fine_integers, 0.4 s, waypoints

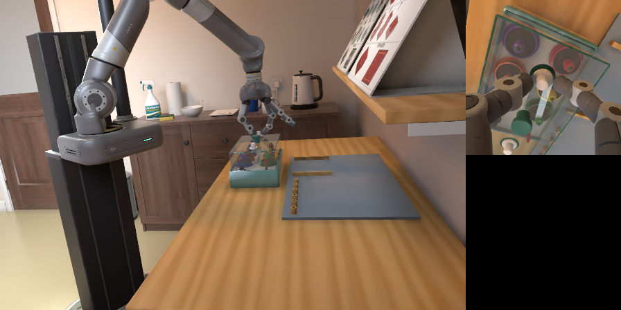R 325 462 150, 2 1 -100, 61 79 2, 22, tips 0 -24 176, 30 121 160, 0 22 178, -30 122 159. Base. Camera 1184 -564 422, -67 69 -26, 73 68 -9
32511,46200,15006,10134,29572,179,2202,0,-2378,17626,3034,12148,15993,0,2155,17817,-3034,12211,15940,0,0,0

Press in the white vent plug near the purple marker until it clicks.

32508,46146,15539,10235,29516,858,2216,0,-2313,17620,3034,12448,15693,0,2138,17813,-3034,12508,15629,0,2,-1
